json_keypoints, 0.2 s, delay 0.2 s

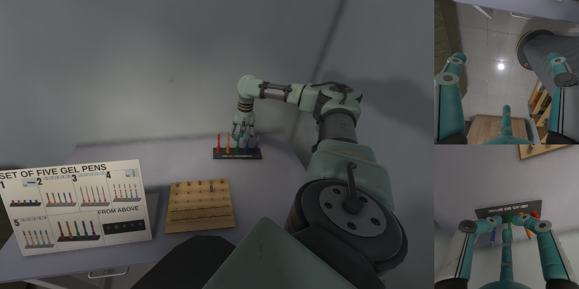R 429 -558 169, 1 0 -100, 99 11 1, 21, tips 0 -18 146, 16 10 146, -16 10 146. L 359 268 370, 0 1 -100, 0 -100 -1, 142, tips 0 82 147, 71 -41 147, -71 -41 147. Base. Head -45 42. Camera 84 -60 668, 52 -52 -67, -71 -71 0
{"right": {"points": [428.4, -558.9, 288.6, 408.9, -560.8, 168.4, 450.0, -556.2, 168.8], "thumb": [0.0, -18.2, 146.0], "index": [16.0, 9.5, 146.1], "middle": [-16.4, 9.8, 146.4]}, "left": {"points": [358.9, 267.1, 489.6, 358.8, 186.7, 369.2, 359.5, 348.8, 370.1], "thumb": [0.0, 82.0, 146.6], "index": [71.1, -41.0, 146.5], "middle": [-71.1, -41.0, 146.5]}, "base": [0.0, 0.0, 0.000], "head": [-0.783, 0.734]}

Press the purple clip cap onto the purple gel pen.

{"right": {"points": [416.6, -476.0, 268.8, 405.7, -493.3, 148.7, 428.1, -457.9, 148.8], "thumb": [0.0, -17.5, 146.1], "index": [15.9, 9.5, 146.1], "middle": [-15.9, 9.7, 146.5]}, "left": {"points": [358.9, 267.4, 489.6, 358.8, 186.9, 369.1, 359.5, 349.0, 370.0]}}
